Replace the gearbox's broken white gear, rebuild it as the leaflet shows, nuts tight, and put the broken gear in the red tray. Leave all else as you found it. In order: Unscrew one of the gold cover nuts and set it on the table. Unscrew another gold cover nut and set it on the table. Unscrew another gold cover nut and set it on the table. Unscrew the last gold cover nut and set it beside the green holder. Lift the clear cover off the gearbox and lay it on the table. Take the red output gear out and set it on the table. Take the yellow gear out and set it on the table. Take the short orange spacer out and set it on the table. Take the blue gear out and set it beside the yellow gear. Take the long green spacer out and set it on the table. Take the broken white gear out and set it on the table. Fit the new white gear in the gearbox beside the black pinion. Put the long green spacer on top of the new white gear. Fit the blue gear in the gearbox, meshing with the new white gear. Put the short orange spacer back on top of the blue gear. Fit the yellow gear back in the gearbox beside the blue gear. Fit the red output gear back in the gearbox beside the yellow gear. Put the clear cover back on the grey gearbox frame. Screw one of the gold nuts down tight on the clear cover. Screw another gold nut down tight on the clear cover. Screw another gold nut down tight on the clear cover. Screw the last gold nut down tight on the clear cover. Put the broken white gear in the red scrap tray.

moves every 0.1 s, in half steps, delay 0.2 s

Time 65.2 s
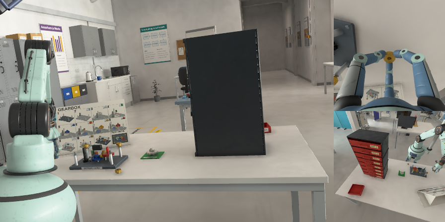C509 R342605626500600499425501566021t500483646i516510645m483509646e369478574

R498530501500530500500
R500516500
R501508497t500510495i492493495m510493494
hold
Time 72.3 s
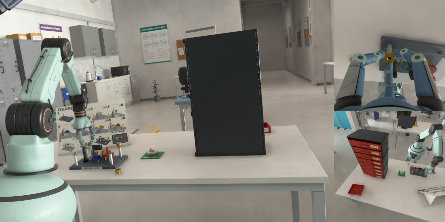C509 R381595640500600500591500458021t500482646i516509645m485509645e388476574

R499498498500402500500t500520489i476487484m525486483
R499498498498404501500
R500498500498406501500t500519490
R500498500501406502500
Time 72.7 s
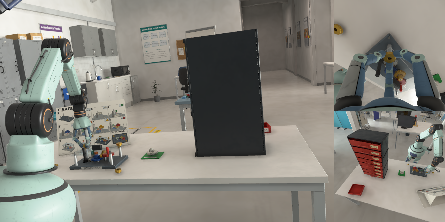C509 R381595640500600500598500520020t500482645i516509645m485509645e388476574

R500498500501404502500
R500498500498404501500
R500498500498404501500
R499498498500404500500
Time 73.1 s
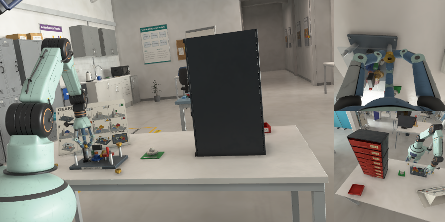C509 R381595640500600500559500581020t500482645i516509645m484509645e388476573

R497498499500404500500
R498498501498428501500
R498498501500466500500i477487485m524486484
hold
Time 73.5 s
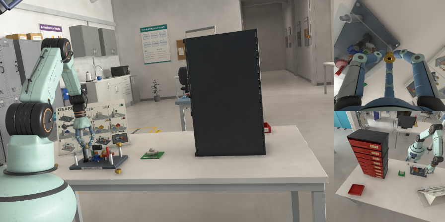C509 R381595640500600500492500600020t500482645i515509645m484509645e388476574

hold
Rt500515493i483490490m519490489
Rt500505498i494496497m507496497
Rt500499500i501500500m499500500
Rt500497500i503502500m498501500
Rt500496500i504502500m497502500
Rt500494500i506503501m495504500
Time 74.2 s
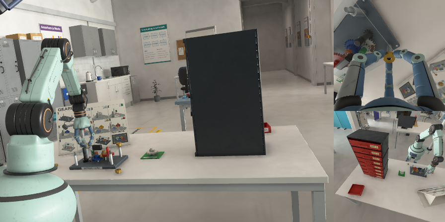C509 R381595640501600500484500599023t500481646i516510645m482509646e388476574

Rm495504500
R502500499m497503500
R502500499498508501500
R500500500500546500500
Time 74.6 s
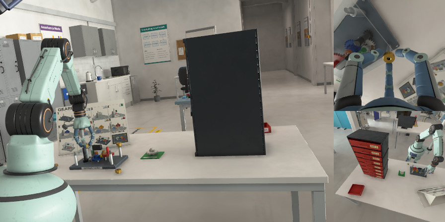C509 R381594640501600500484500599036t500474646i522513646m477513646e388476573

R500500500502588499500
R500500500500606500500
R500500500500610500500
R500500500502608499500
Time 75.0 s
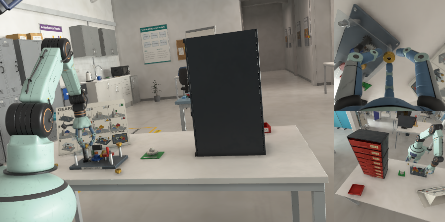C509 R381594640500600500518500598037t500473646i523513646m476513646e388476573

R500500500502610499500
R500500500500610500500
R500500500500608500500
R500500500502608499500
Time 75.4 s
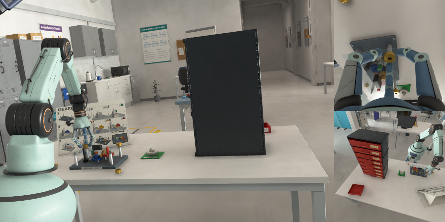C509 R381594640500600500586500552037t500473646i523513646m476514646e388476573

R500500500501608497500
R500500500500610500500
R500500500500608500500
R500500500500610500500
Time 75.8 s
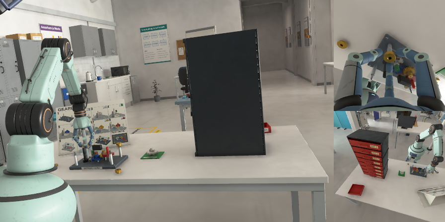C509 R381594640500600500596500471037t500473646i523513646m476514646e388476573

R499500498502602499500
R499500498501562497500
R500500500499522498500
hold
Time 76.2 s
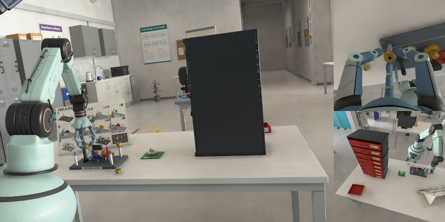C509 R381594640500600500545500411037t500473646i523513646m476514646e388476573

hold
Rt500504500i497498500m503498500
hold
Rt500504500i497498500m503498500
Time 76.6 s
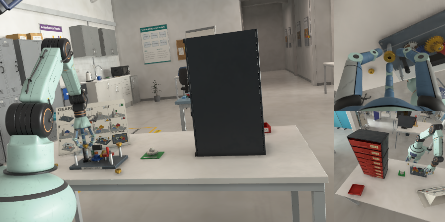C509 R381594640501600499536499407036t500474646i522513646m477513646e388476574

Rt500504500i496498500m503498500
Rt500504500m503498500
Rm503498500
Rt500502499i497498499m503499499
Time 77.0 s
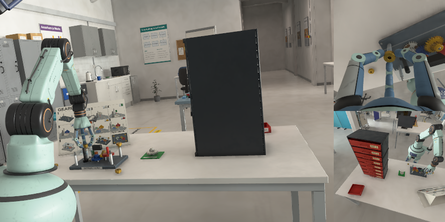C509 R381594640501600499536499407027t500479646i518511646m480511646e388476574

Rt500507497i490494495m508495496
R500500500500492500500t500510495i487492493m511494494
R500500500501450502500
R500498500499406503500t500510496m510495495
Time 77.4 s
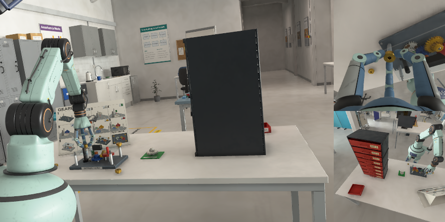C509 R381595640501600499537499407022t500481646i517510646m484509645e388476574

R500498500498390501500t500510496i487491494m511495495
R500498500500384500500t500512495i486490492m513494494
R499498498501382502500t500513494i484489491m515493492
R500498500498384501500i484488490m517493492
